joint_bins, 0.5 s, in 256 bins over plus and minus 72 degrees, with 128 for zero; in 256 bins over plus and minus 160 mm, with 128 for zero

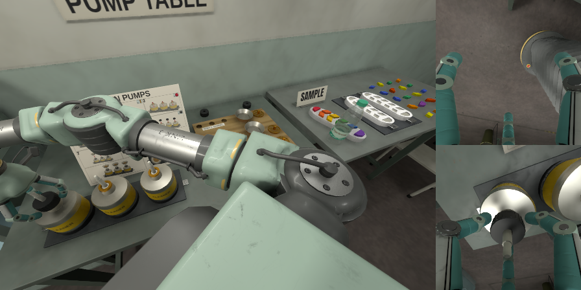R joints 92 -14 -94 42 -120 107 10, 574 114 119, 0 0 -100, -98 -21 0, 58, tips 0 -37 146, 32 19 147, -32 19 146. L joints 97 84 -81 135 -122 125 -63, 301 384 188, 0 0 -100, 33 -95 0, 142, tips 0 82 147, 71 -41 147, -71 -41 147. Torso joints 446. Base. Head -50 48. Camera 76 -57 567, 43 -52 -74, -77 -64 0

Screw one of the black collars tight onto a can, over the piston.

131 129 121 130 138 122 31 105 128 128 128 128 128 128 128 128 128 128 128 128 128 128 128 128 255 128 128 128 128 128 128 128 128 128 128 128 128 128 128 128
